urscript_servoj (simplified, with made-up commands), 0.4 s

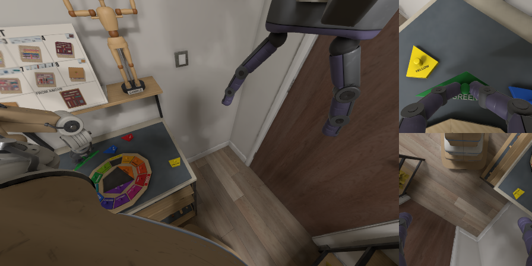R joints 150 -17 -137 55 77 99 -149, 283 24 530, -1 0 -100, 0 100 0, 126, tips 0 -74 146, 0 74 147. L joints 47 96 -92 98 -52 -36 -77, 133 728 87, -9 56 -82, 99 16 1, 7, tips 0 12 145, 0 -12 146. Torso joints 601. Base. Camera 85 44 652, 61 33 -72, 48 -88 0
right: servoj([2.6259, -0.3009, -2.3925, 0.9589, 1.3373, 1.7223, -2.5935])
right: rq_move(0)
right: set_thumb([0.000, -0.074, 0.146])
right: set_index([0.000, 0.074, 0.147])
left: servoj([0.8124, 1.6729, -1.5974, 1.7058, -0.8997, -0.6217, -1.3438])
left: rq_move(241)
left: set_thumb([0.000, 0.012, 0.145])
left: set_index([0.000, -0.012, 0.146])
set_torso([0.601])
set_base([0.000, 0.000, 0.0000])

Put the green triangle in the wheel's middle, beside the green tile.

right: servoj([2.6290, -0.3009, -2.3927, 0.9609, 1.3393, 1.7203, -2.5911])
left: servoj([0.8620, 1.4878, -1.5047, 1.8323, -1.4352, -0.6470, -0.6691])
left: rq_move(255)
left: set_thumb([0.000, 0.003, 0.142])
left: set_index([0.000, 0.003, 0.139])
set_base([0.000, 0.000, 0.0001])
